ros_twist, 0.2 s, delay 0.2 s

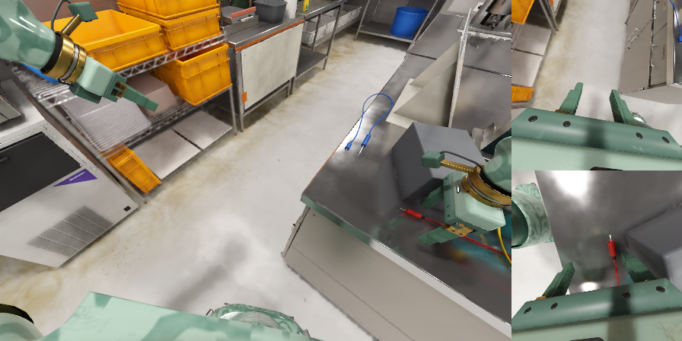R 397 -331 47, 0 2 -100, 93 -37 0, 86. L 513 326 196, 52 -30 -80, -50 -87 0, 50. Base. Camera 178 12 427, 61 10 -79, 16 -99 0

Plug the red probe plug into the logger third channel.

right_twist: {linear: {x: -0.002, y: 0.000, z: -0.014}, angular: {x: 0.00, y: 0.00, z: 0.00}}
right_gripper: {position: 0.086}
left_twist: {linear: {x: 0.000, y: 0.000, z: 0.000}, angular: {x: 0.00, y: 0.00, z: 0.00}}
left_gripper: {position: 0.050}
cmd_vel: {linear: {x: 0.000, y: 0.000}, angular: {z: 0.00}}
